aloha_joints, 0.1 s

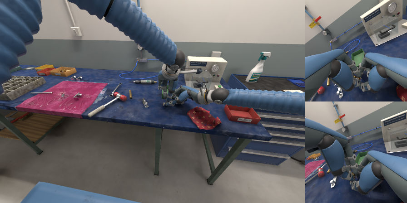R joints 92 43 73 102 61 15 -86, 732 -4 36, -7 78 -62, 100 9 0, 8, tips 27 51 198, 30 97 200, 11 72 101, -18 68 90. L joints 133 1 42 95 -86 -51 100, 730 5 83, 0 2 -100, -97 -24 0, 3, tips 26 -56 198, 42 -84 200, 11 -87 199, -18 -69 90. Torso joints 191. Camera 107 11 490, 80 13 -59, 16 -99 0
[2.320, 0.010, 0.729, 1.655, -1.497, -0.885, 1.752, 0.02, 0.026, -0.056, 0.198, 0.042, -0.084, 0.200, 0.011, -0.087, 0.199, -0.018, -0.069, 0.090, 1.606, 0.753, 1.270, 1.782, 1.071, 0.270, -1.498, 0.05, 0.027, 0.051, 0.198, 0.030, 0.097, 0.200, 0.011, 0.072, 0.101, -0.018, 0.068, 0.090, 0.191]

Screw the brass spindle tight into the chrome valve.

[2.289, 0.179, 0.748, 1.725, -1.619, -0.629, 1.361, 0.00, 0.029, -0.073, 0.193, 0.040, -0.076, 0.197, 0.011, -0.082, 0.197, -0.018, -0.069, 0.090, 1.603, 0.752, 1.271, 1.782, 1.069, 0.269, -1.498, 0.00, 0.029, 0.069, 0.193, 0.032, 0.078, 0.194, 0.011, 0.072, 0.101, -0.018, 0.068, 0.091, 0.191]
